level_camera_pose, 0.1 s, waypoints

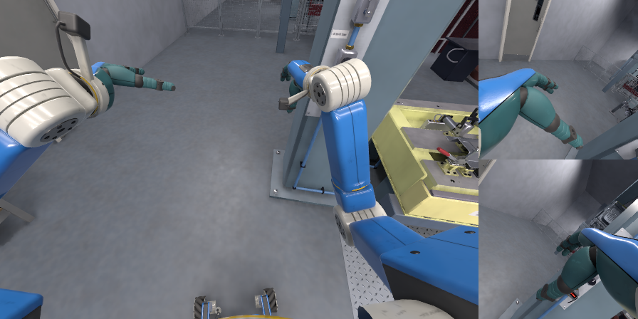R 138 274 500, -5 86 51, -9 -51 86, 83, tips 15 -3 125, 21 96 125, 4 96 125. L -180 185 387, 63 38 68, 76 -9 -65, 96, tips 15 12 123, 21 -106 124, 4 -106 125. Base. Head -6 48. Camera 1457, 0 74 67, 100 0 0
R534569375495586551491449586083t500500500i500500500m500500500 L455546347563538568576491435096t500500500i500500500m500500500 B500500500 E500500

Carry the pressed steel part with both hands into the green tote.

R535569375495586551491449586083 L455546347563539568576491435096 B505479498 E496499
